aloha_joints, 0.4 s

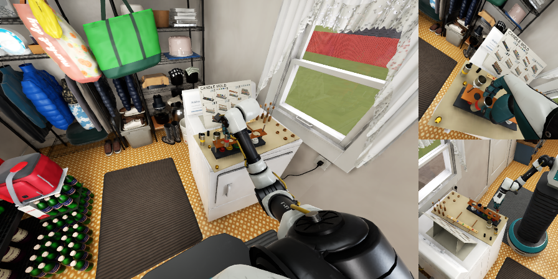R joints 25 26 113 20 -101 18, 488 -330 1105, 0 0 -100, 98 -19 0, 19, tips 14 31 124, 24 64 125, 7 64 125, -10 43 56, -22 42 51. Torso joints 443. Base. Head -26 43. Camera 47 -10 1555, 66 -33 -67, -44 -90 1
[0.442, 0.451, 1.970, 0.350, -1.761, 0.316, 0.19, 0.014, 0.031, 0.124, 0.024, 0.064, 0.125, 0.007, 0.064, 0.125, -0.010, 0.043, 0.056, -0.022, 0.042, 0.051, 0.443, 0.000, 0.000, 0.000, -0.451, 0.752]

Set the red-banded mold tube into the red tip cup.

[0.547, 0.396, 1.805, 0.301, -1.708, 0.246, 0.03, 0.017, 0.049, 0.118, 0.022, 0.054, 0.122, 0.006, 0.055, 0.121, -0.011, 0.042, 0.056, -0.022, 0.042, 0.051, 0.443, 0.000, 0.000, 0.000, -0.451, 0.752]
